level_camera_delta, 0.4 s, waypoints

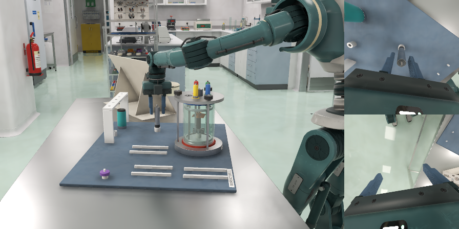R 463 96 1620, 0 100 0, -86 0 -51, 110. L -61 378 1388, 0 100 0, 99 0 17, 37. Base. Camera 474, 0 27 96, 100 0 0

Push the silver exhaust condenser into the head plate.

R500500500 L500501500500500500463 B500500500
